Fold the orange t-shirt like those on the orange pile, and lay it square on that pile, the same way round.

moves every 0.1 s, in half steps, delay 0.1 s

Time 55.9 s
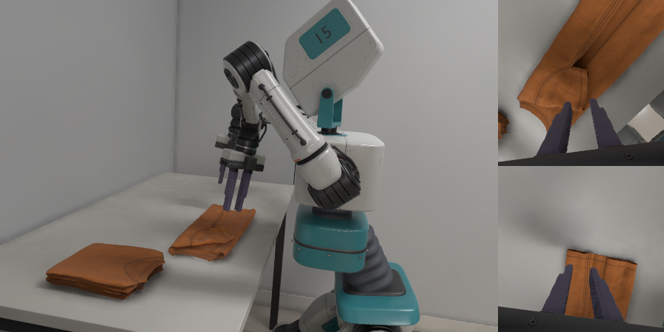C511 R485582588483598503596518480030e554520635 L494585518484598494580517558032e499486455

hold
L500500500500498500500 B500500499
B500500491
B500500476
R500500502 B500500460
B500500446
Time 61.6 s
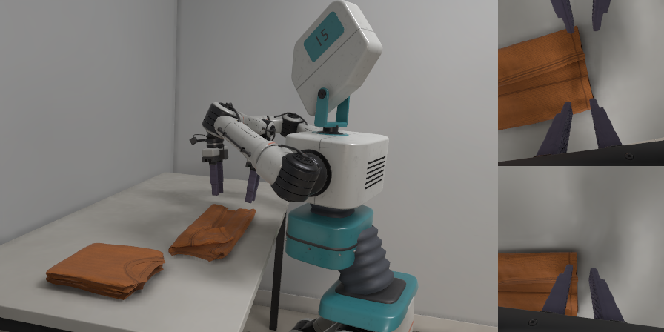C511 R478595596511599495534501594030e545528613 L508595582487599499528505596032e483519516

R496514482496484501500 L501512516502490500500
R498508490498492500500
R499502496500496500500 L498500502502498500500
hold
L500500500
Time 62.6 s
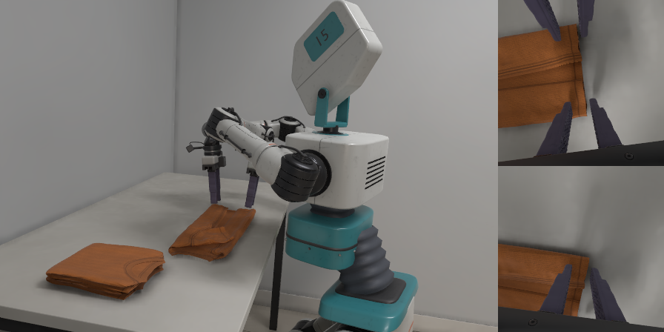C511 R477601591511599494520504598033e543531612 L508601585488599499520503598032e484522519

R502526500 L500526498
R502522502 L500522498
R502516500 L500516498
R502512500 L500510498500500500503
L500506500
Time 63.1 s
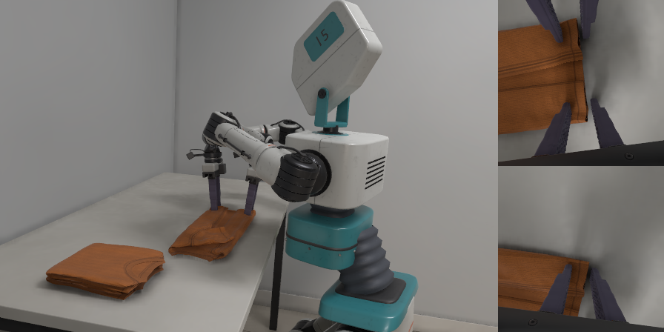C511 R477607591511599494520504598033e543534613 L508607584488599499520503598035e483525519

R500506500 L498506500
hold
R500506500500500500497 L498506500500500500494
L500506498
R500506498500500498492 L499506496500500500494
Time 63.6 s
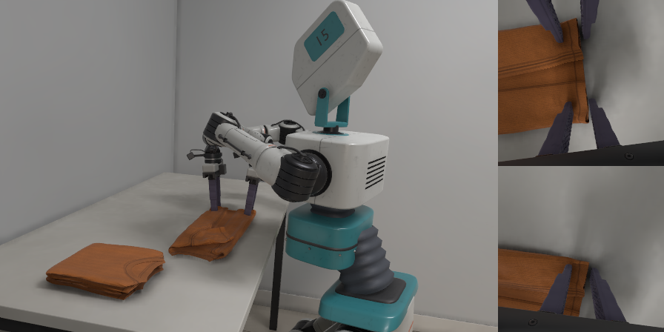C511 R477608591511599494520504598033e543534614 L508608584488599499520504598029e483526519

R499506494 L497506497
R499506494502500500493 L497506497500500500495
R499506494 L499506494
R499506496500500498495 L499506494500500500495
R499506494 L498506492
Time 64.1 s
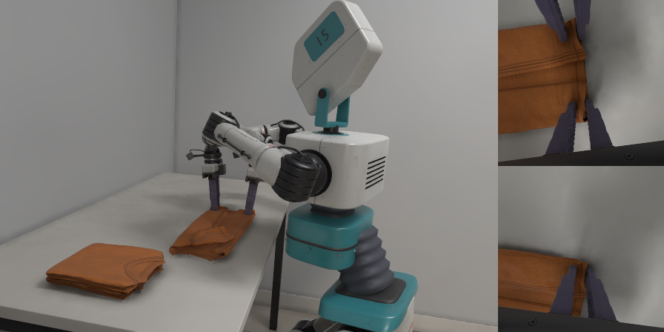C511 R477608590511599494520504598013e542534613 L508607583488599499520504598014e482525518

R499506494500500500496 L499506494500500500495
R498506492 L498506492
R499506494500500500495 L498506492500500500495
R499506494 L498506492
R499506494 L497508495
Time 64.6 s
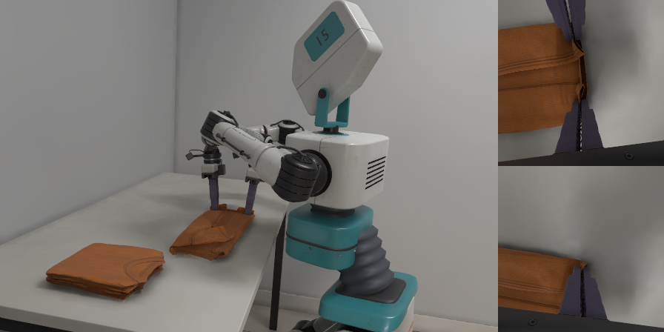C511 R477608589511599494521504598004e542534613 L507607581488599499520503598004e481525517

R499506494
L499506496
hold
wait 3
R500500498 L500500498
R499492496 L500492498
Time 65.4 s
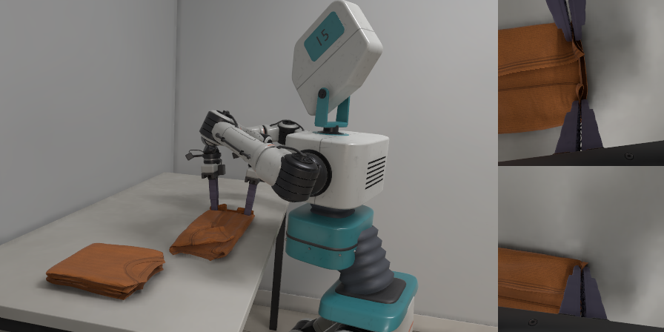C511 R477607588511599494521504598004e542534612 L507607581488599499520503598004e481524517

R499482496 L500480498
R501472496 L502468498
R501464494 L502458498500502500500
R500460492 L501456496
R500458490502504498500 L500454490500506500500
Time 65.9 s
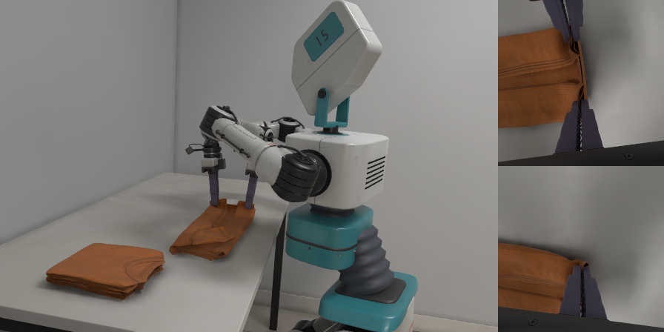C511 R477601587511599494521504598003e542531612 L507600580488599499520503598004e481521515

R500458490502508498500 L499456484500510500500
R499458488502508500500 L499458478502510500500
R501458485502508500500 L498460472502510500500
R500460484502510500500 L499460469500510500500
R502462481500510500500 L499462467500508498500
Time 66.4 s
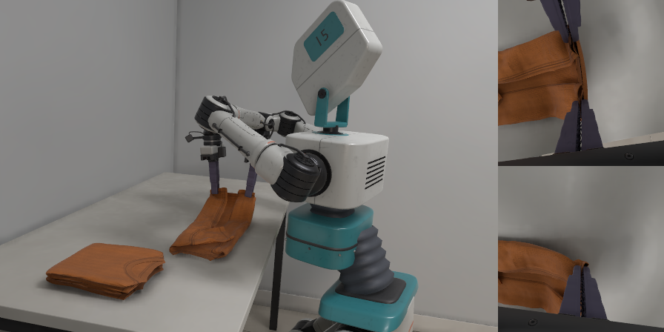C511 R477589584511599495527502596003e541525609 L507588574487599502529502596004e478515509

R502462479500510500500 L497466466500510498500
R502464479502510500500 L497468466500510500500
R501466477502510500500 L499468466500510500500
R502468473500512498500 L498470464500510500500
R501470469500512498500 L496472462502510498500
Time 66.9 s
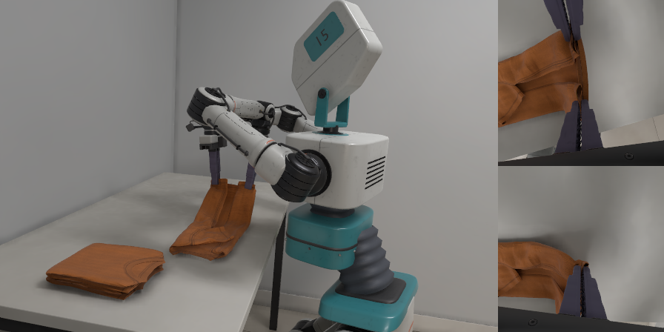C511 R477579578511599494537501593003e541520606 L506578565488599503537501593004e474509501

R501472467502510500500 L496474462502510498500
R501476469502508500500 L498478464500510500500
R501480475502508500500 L499482467500508500500
R500486482500508500500 L497488476500506500500
R501490485 L499492484
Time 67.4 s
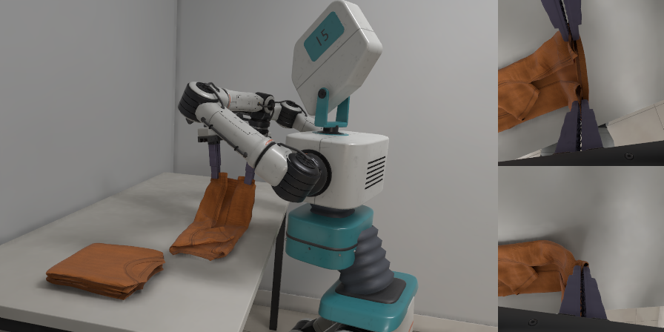C511 R478573570511599495545500589003e539516602 L506572556489599506545500589004e470507491

L500496492498502500500
hold
R500500500
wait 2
B500500501
B500500507
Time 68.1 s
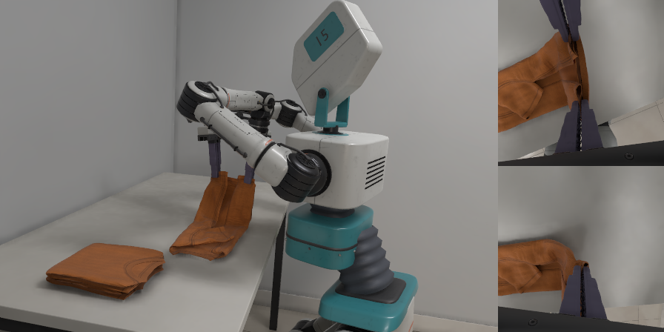C511 R478572568511599494546500589003e539515601 L505572554489599505546500589004e469506489

B500500519
L500500498 B500500534
B500500547
R497500497 B500500557
B500500565
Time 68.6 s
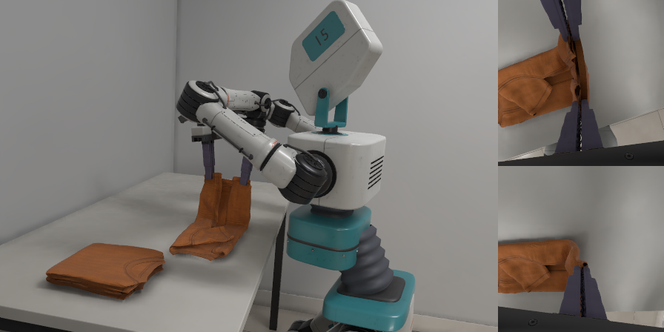C511 R472572559511599495537500593003e530515598 L501572547488599504537500593004e471506479

L500500498 B500500570
B500500573
R500500500 B500500573
B500500570
B500500565
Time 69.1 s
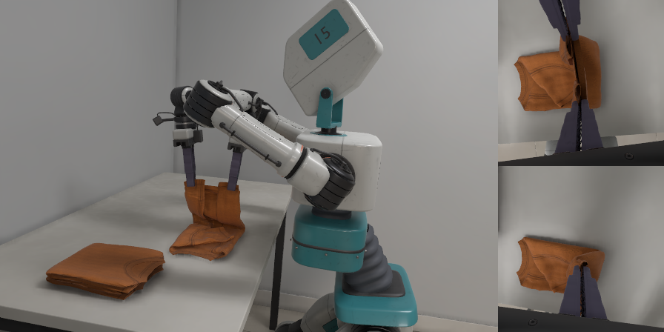C511 R461572530512599498512500599003e507515582 L492572526488599501512500599004e481506453

B500500557
B500500546
R500500502 B500500533
L498500502 B500500520
hold
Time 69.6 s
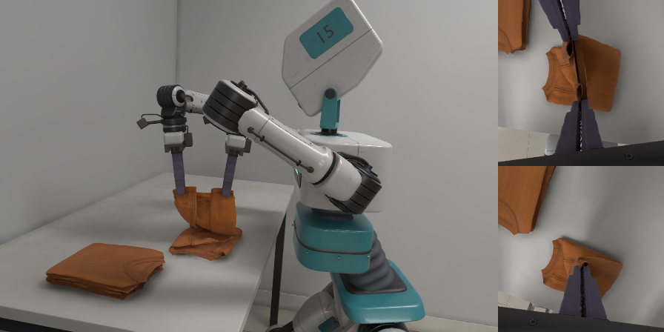C511 R458572507512599501492500600003e492515567 L489572509488599499492500600004e492506435

R500500502 L500500502
hold
hold
R500500500
hold
hold
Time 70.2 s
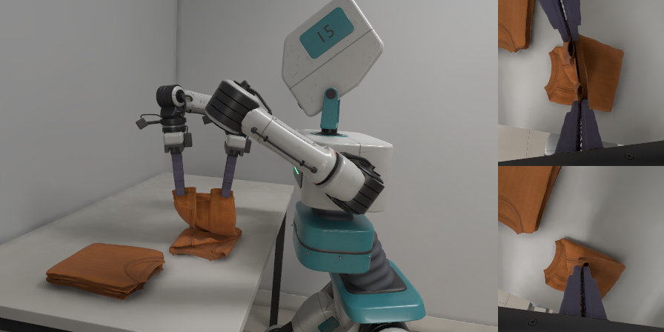C511 R458572506512599501491500600003e492515567 L489572509488599498491500600004e493506435

hold
R500504502500502500500 L502504500500502500500
R503510503500504500500 L502510498502504500500
R503518505502506500500 L503518495502506500500
R503522505504508499500 L505524493502508500500
R505528505504510499500 L505528493502510500500
R505532505502512502500 L504532491504514499500
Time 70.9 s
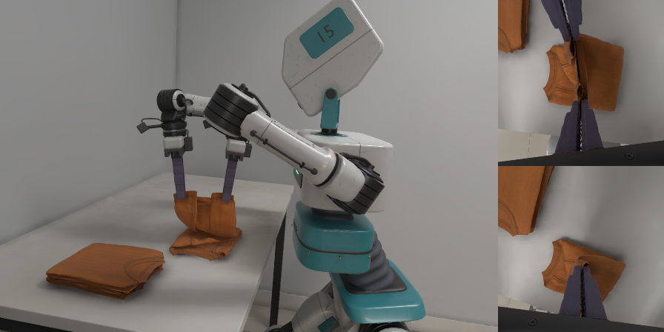C511 R458575507513599502495499600003e491516568 L489575508488599500496499600004e492508433

R505532503502514502500 L504532489504514501500
R504532501504514499500 L504532489504514501500
R504532501504514499500 L504532489504514499500
R504532501504512499500 L503532487504512499500
R502532500504510499500 L503532485504510499500
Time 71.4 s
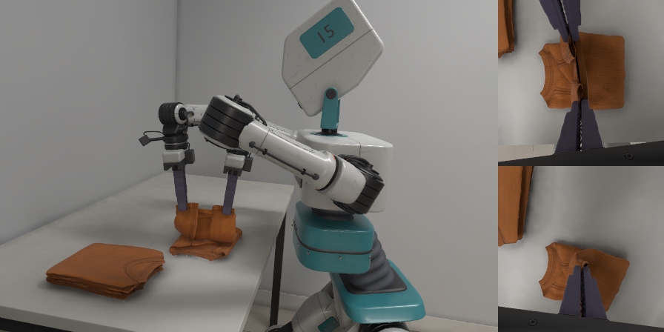C511 R460584508513599503508496600003e490519570 L491584505488599505509496600004e491514427

R503534495504508499500 L501532485504510499500
R502534491504508501500 L500530484504508499500
R501532487504508499500 L500530484504508499500
R499530486506508499500 L498530482504508499500
R497528486506506499500 L498528480506506499500
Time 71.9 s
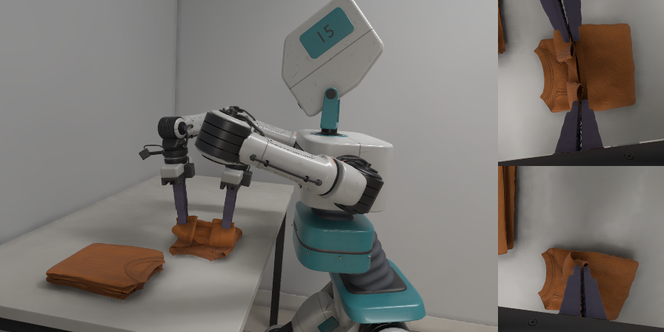C511 R460593506514599506516492598003e489523567 L491592501489599510517492598004e490520419

R497526484506504501500 L497524478506504499500
R498522480506502501500 L495522479506504499500
R498518480 L495520479506502499500
R496514482504500499500 L496516480506500499500
R497508484504500499500 L497510484
